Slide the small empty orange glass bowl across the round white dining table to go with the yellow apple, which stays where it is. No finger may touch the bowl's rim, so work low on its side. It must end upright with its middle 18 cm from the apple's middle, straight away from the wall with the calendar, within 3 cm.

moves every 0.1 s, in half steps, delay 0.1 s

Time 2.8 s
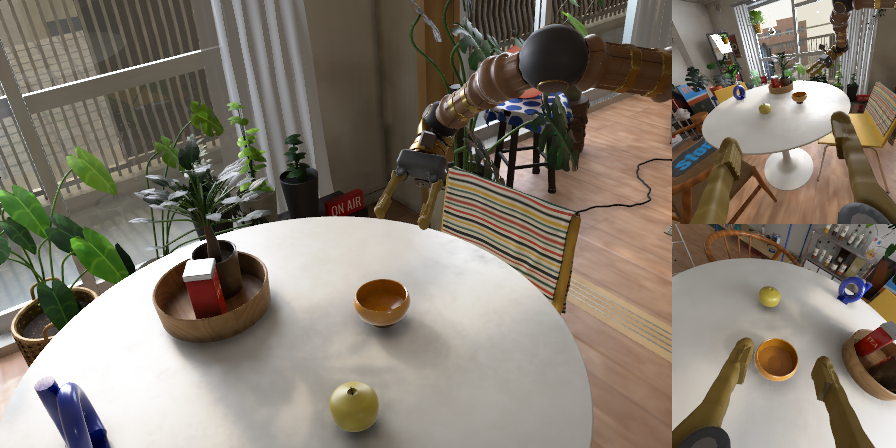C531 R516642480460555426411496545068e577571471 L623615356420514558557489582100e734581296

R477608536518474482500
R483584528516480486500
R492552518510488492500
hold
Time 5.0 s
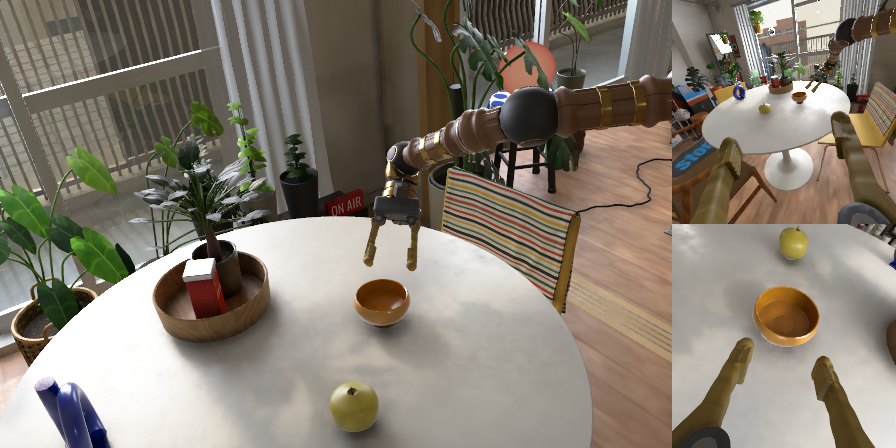C531 R511668483476565428405500531068e575595480 L623615356420514558557489581100e734581296

R499556466
R497540462500500500500
R497522458
R497508460
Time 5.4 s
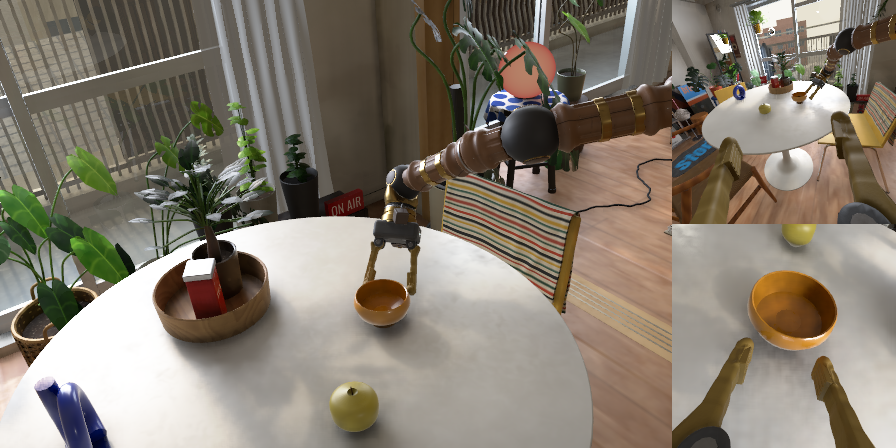C531 R509676477476565428405500531068e576600479 L623615356420514558557489581100e734581296

R501502460500496500500
R507498462502492500500
R513498460502488500500
R517496456502484500500
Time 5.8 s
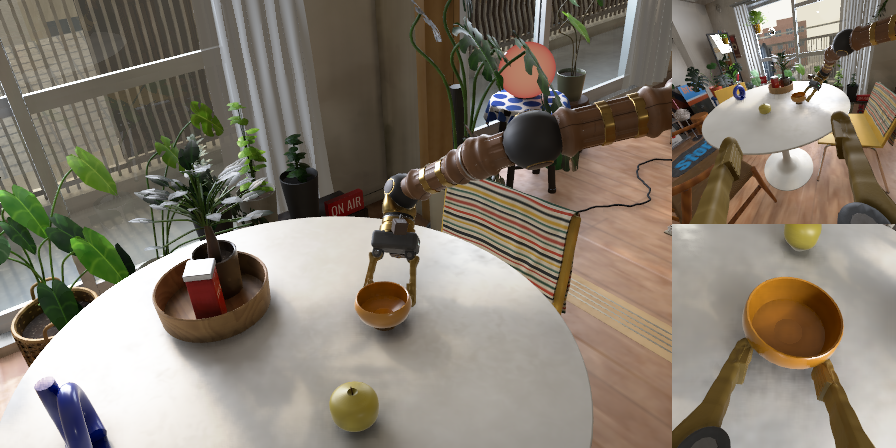C531 R509677470479565427404500528068e576600475 L623615356420514558557489581100e734581296

R521496450500480500500
R527496445500476500500
R533498441500472500500
R537498439502470500500
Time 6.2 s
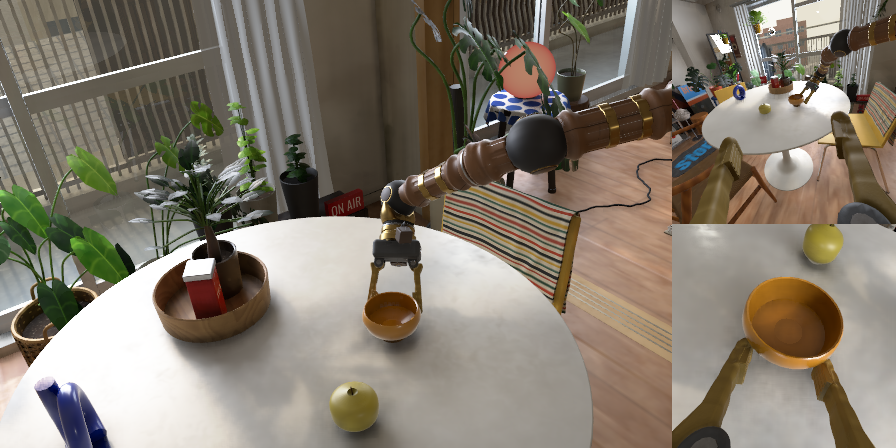C531 R512677462488566425401500515068e576600470 L623615356420514558557489581100e734581296

R539498437502470500500
R543496437500468500500
R545496439500468500500
R547496441500468500500
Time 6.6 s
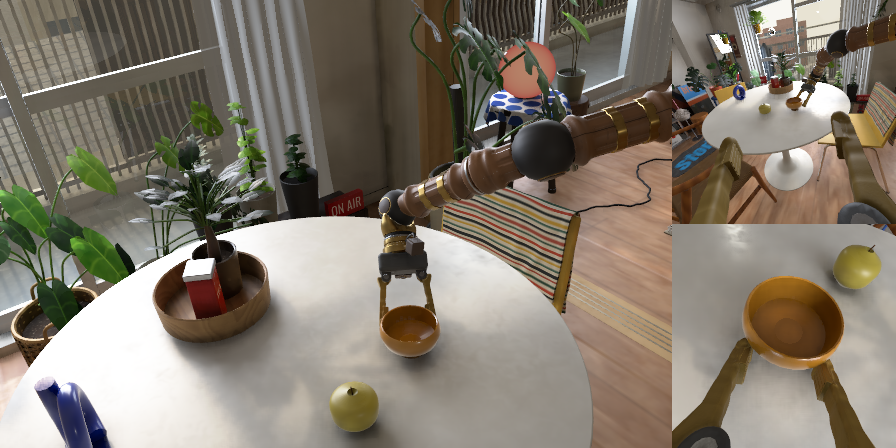C531 R518677451502566425400500498068e577600463 L623615356420514558557489581100e734581296

R551498443502468500500
R551498447502470500500
R547498457502476500500
R537496467500482500500
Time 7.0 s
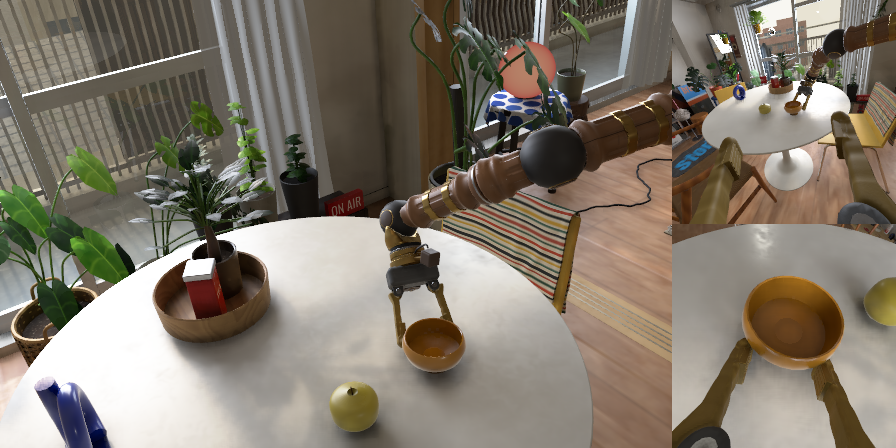C531 R525677442514567427402500481068e578599456 L623615356420513558557489581100e734581296

R526496481500488498500
hold
hold
hold
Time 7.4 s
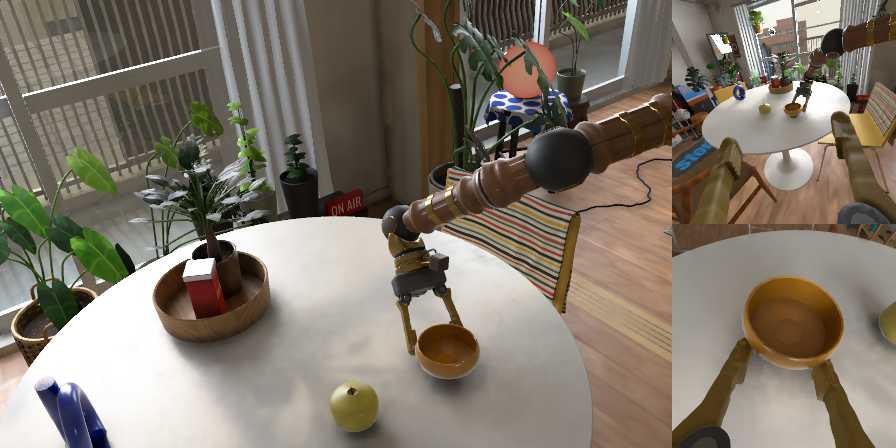C531 R528677439518567428403501476068e579599454 L623615356420513558557489581100e734581296

R506498502
hold
hold
hold
R504498502
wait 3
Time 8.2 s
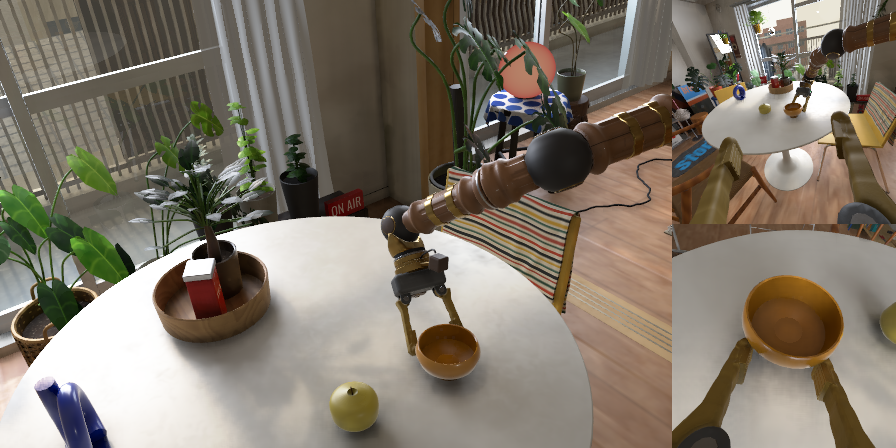C531 R528677440519567428403501476068e579599454 L623615356420513558557489581100e734581296

R504496514500502502532
R500494526500504502500
R495490544500508500500
R493484556500510500500
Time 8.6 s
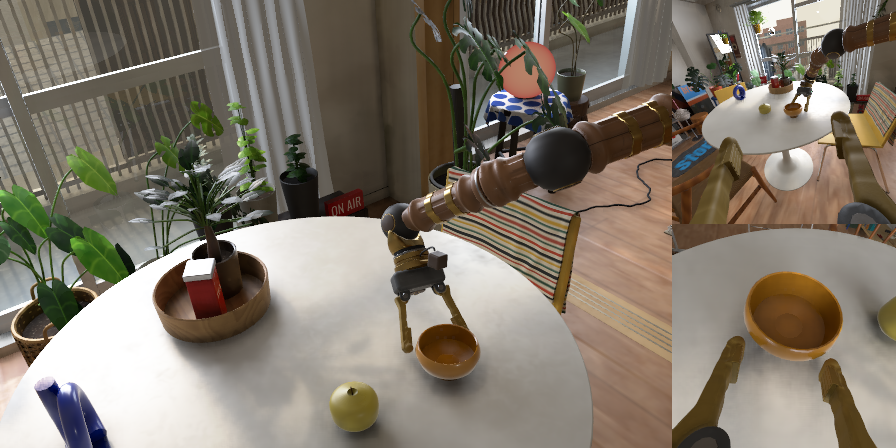C531 R527676443517567428403500478100e578599456 L623615356420513558557489581100e734581296

R495472564500516500500
R499458566500522500500
R509440564500530500500
R517426560500536500500
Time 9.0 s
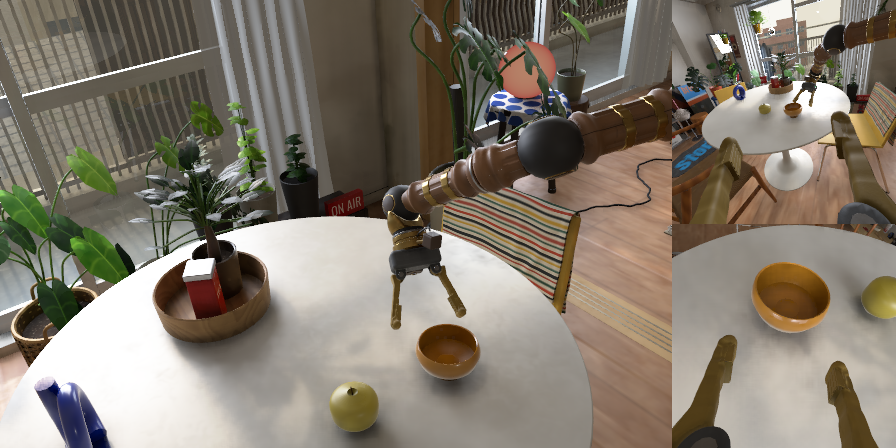C531 R526671453508567426401500490100e577594459 L623615356420513558557489581100e734581296

R525416556500540500500
R527414555500542500500
R527416553500540500500
R525422548500536500500
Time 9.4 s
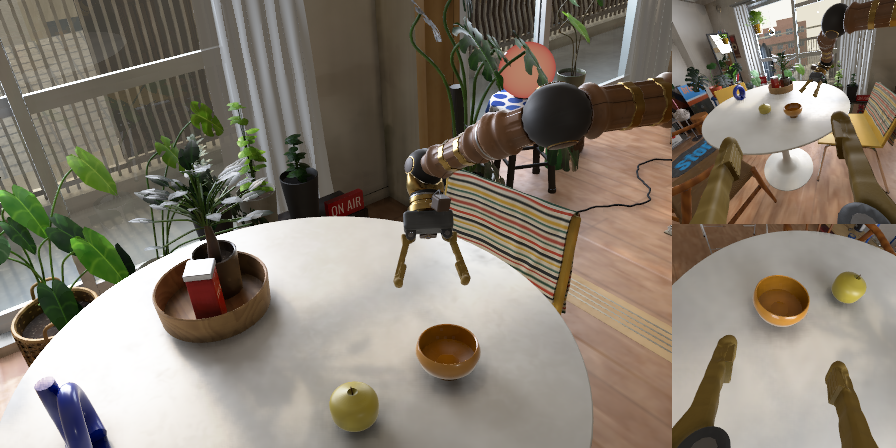C531 R529657463490567426401500513100e578579456 L623615356420513558557489581100e734581296

R519438538500528500500
R515454528500520498500
R510474516500512498500
hold
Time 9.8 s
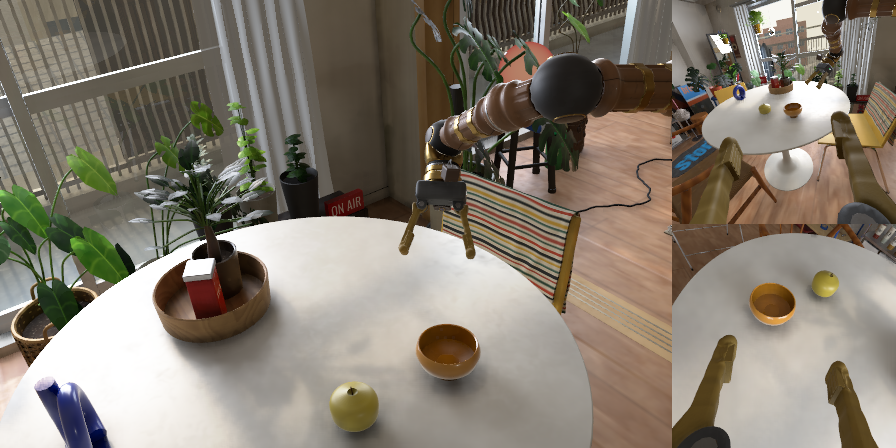C531 R532649468480567428404500527100e580571455 L623615356420513558557489581100e734581296

hold
hold
hold
hold
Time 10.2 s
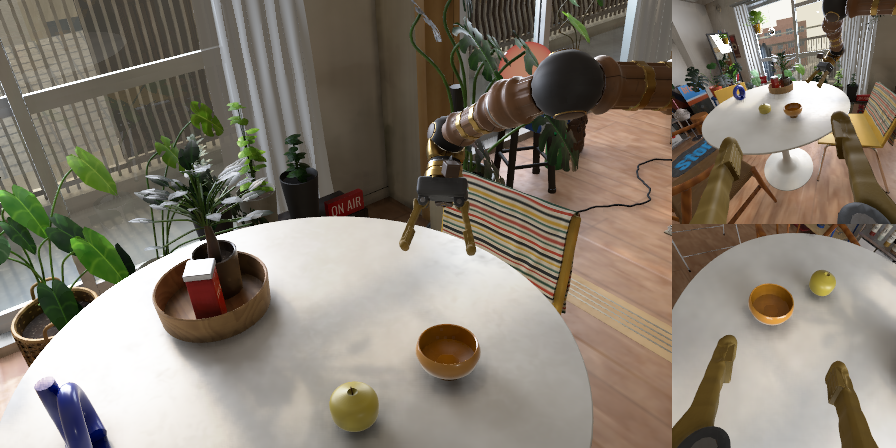C531 R532648468479567429404500528100e580571455 L623615356420514558557489581100e734581296

hold
hold
hold
hold
